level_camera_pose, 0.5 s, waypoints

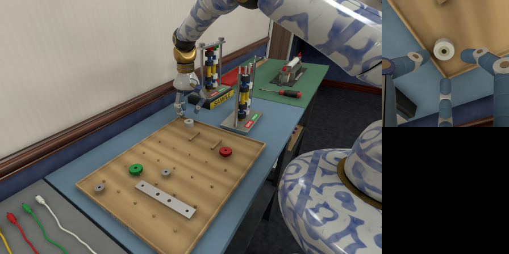R -25 370 723, 0 100 -1, -100 0 9, 47, tips 0 -31 146, 28 15 146, -27 16 146. Base. Camera 1220, -2 52 85, 100 4 0
R494592431500600499400500509047t500500500i500500500m500500500 B500500500

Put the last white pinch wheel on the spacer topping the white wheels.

R494604431500600499400500509047t500501500
